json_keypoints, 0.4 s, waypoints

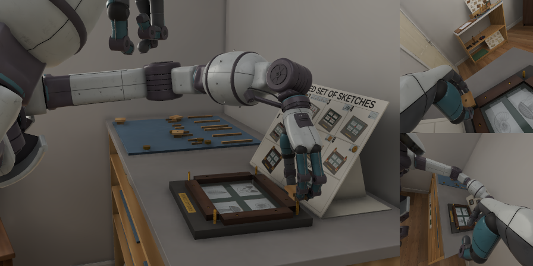R 342 -444 384, 0 0 -100, 71 71 0, 16, tips 24 32 133, 26 84 135, 8 55 93. L 712 -367 87, 0 0 -100, 16 99 0, 39, tips 21 -29 153, 29 -88 155, 5 -89 154. Base. Camera 167 -1109 427, 38 89 -24, 92 -39 0
{"right": {"points": [342.2, -444.0, 504.0, 329.3, -456.6, 384.0, 354.9, -431.0, 384.0], "thumb": [24.1, 32.4, 132.8], "index": [25.6, 83.5, 134.7], "middle": [8.5, 54.6, 92.8]}, "left": {"points": [711.6, -367.7, 207.2, 716.2, -338.0, 87.2, 707.0, -396.7, 87.1], "thumb": [21.1, -28.9, 152.8], "index": [29.3, -88.3, 154.7], "middle": [5.3, -88.9, 154.1]}, "base": [0.0, 0.0, 0.000]}

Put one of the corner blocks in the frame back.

{"right": {"points": [342.3, -444.4, 503.7, 329.3, -457.0, 383.7, 355.1, -431.3, 383.7], "thumb": [24.1, 32.2, 132.8]}, "left": {"points": [711.8, -368.8, 205.8, 715.3, -346.7, 85.8, 708.5, -390.6, 85.8], "thumb": [21.7, -39.9, 150.8], "index": [30.3, -79.3, 152.8], "middle": [5.5, -85.0, 153.2]}, "base": [-0.1, -0.1, 0.000]}
